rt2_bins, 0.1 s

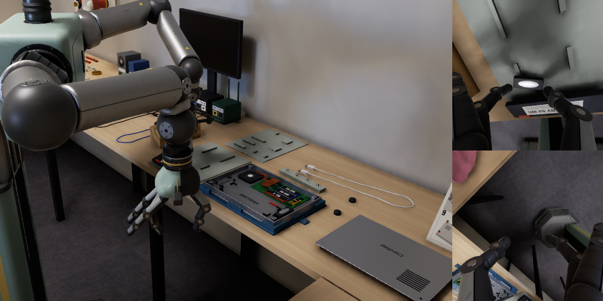R 354 -381 960, 0 -1 -100, -100 0 0, 59, tips 0 -39 145, 23 102 129, 0 38 146, -23 103 129. L 430 276 831, -4 19 -98, 14 -97 -20, 52, tips 0 36 145, 23 -103 129, 0 -34 147, -23 -102 129. Base. Camera 294 -1225 1532, 17 89 -42, 98 -17 2

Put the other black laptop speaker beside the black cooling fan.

0 128 128 128 128 128 128 132 128 128 128 128 128 128 128 128 128 128 128 128 128 128 126 128 127 128 148 128 128 128 128 128 128 128 128 128 128 128 128 128 128 128
